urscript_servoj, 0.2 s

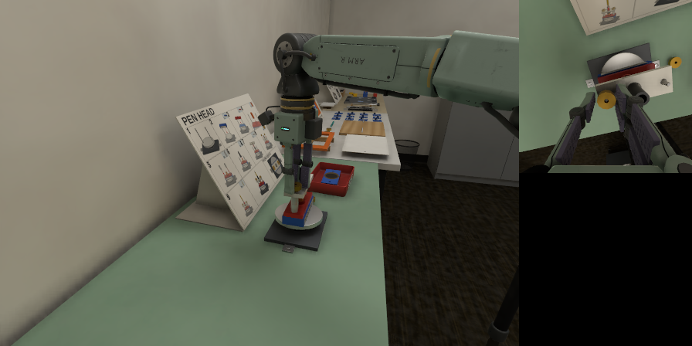R joints -49 112 84 93 68 94 -16, 743 -9 940, 0 0 -100, -51 -86 0, 31. Torso joints 590. Camera 761 541 1186, 9 -92 -38, -100 -9 -2
servoj([-0.8515, 1.9536, 1.4688, 1.6270, 1.1836, 1.6442, -0.2758])
rq_move(188)
set_torso([0.590])

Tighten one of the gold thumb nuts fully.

servoj([-0.8524, 1.9669, 1.4805, 1.6260, 1.1711, 1.6334, -0.7852])
